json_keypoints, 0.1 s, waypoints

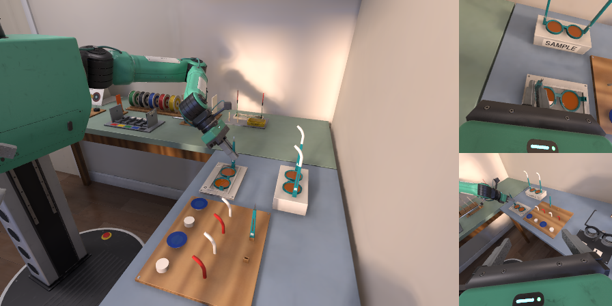R 434 -203 266, 44 72 -53, 84 -55 -5, 110. L 559 326 59, 67 10 -74, 16 -99 1, 5. Base. Camera 839 -321 456, -37 80 -48, 90 43 2
{"right": {"points": [380.6, -290.1, 329.4, 379.5, -167.6, 269.2, 488.3, -238.5, 263.2]}, "left": {"points": [479.1, 313.9, 147.0, 561.3, 314.1, 58.7, 557.3, 338.8, 58.6]}, "base": [0.0, 0.0, 0.000]}

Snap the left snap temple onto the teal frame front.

{"right": {"points": [380.8, -290.7, 329.3, 379.6, -168.3, 269.1, 488.4, -239.2, 263.2]}, "left": {"points": [479.1, 313.9, 137.0, 560.9, 316.6, 48.7, 557.7, 336.3, 48.6]}, "base": [0.3, 0.0, 0.000]}
